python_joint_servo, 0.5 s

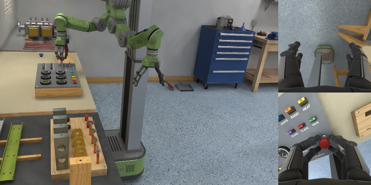R joints -27 -30 84 50 133 130 -85, 416 -24 120, 0 0 -100, -43 -90 1, 20, tips 18 -18 147, 18 18 146, -18 18 147, -18 -18 147. L joints 100 -7 67 52 61 -148 139, 4 633 168, 0 0 -100, 100 -3 0, 126, tips 18 74 147, 18 -74 147, -18 -74 147, -18 74 147. Torso joints 826. Base. Camera 486 1888 647, -30 -88 -37, -95 29 9
right.servo_j([-0.474, -0.520, 1.458, 0.865, 2.316, 2.276, -1.479])
right.gripper.move(0.020)
right.move_thumb(0.018, -0.018, 0.147)
right.move_index(0.018, 0.018, 0.146)
right.move_middle(-0.018, 0.018, 0.147)
right.move_ring(-0.018, -0.018, 0.147)
left.servo_j([1.748, -0.115, 1.177, 0.908, 1.057, -2.587, 2.423])
left.gripper.move(0.126)
left.move_thumb(0.018, 0.074, 0.147)
left.move_index(0.018, -0.074, 0.147)
left.move_middle(-0.018, -0.074, 0.147)
left.move_ring(-0.018, 0.074, 0.147)
torso.move(0.826)
base.move(0.000, 0.000, 0.000)

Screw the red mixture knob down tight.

right.servo_j([-0.475, -0.536, 1.507, 0.836, 2.310, 2.280, -2.370])
right.move_thumb(0.019, -0.019, 0.147)
right.move_index(0.018, 0.019, 0.146)
left.servo_j([1.748, -0.117, 1.208, 0.890, 1.076, -2.610, 2.443])
torso.move(0.819)
